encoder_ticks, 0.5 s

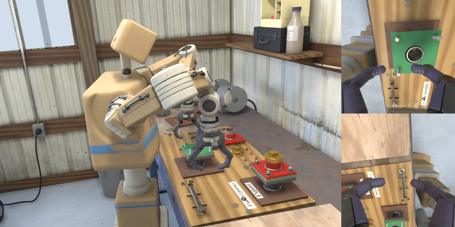R joints 135 47 -118 132 -75 25 -9, 296 -301 242, 0 1 -100, -100 0 0, 48, tips 0 -33 130, 0 32 130. L joints 113 16 -104 133 -69 12 36, 252 141 170, -4 -1 -100, 98 18 -4, 48, tips 0 33 131, 0 -32 131. Torso joints 580. Base. Camera 171 -1174 740, 1 95 -32, 100 -3 -7
3586,2587,701,3552,1198,2338,1946,48,0,-33,130,0,32,130,3333,2235,864,3561,1268,2188,2460,48,0,33,131,0,-32,131,580,0,0,2048

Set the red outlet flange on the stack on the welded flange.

3586,2587,701,3552,1198,2338,1946,48,0,-33,131,0,32,130,3353,2240,873,3560,1269,2215,2459,48,0,35,133,0,-34,133,580,0,0,2048
